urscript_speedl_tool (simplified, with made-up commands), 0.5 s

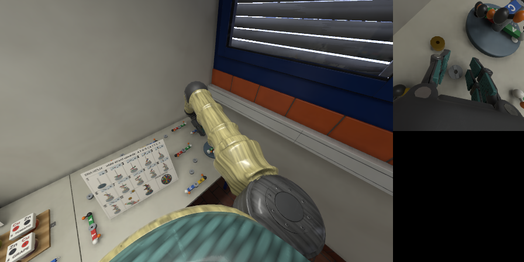R 65 802 846, 54 77 -35, -55 0 -84, 46. Base. Head -42 43. Camera 841, 0 68 73, 100 0 0

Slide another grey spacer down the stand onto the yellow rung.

speedl(in_tool([-0.008, 0.000, 0.011, 0.00, 0.00, 0.00]), a=5)
rq_move(151)
set_base([0.000, 0.000, 0.000])
set_head([0.00, 0.00])
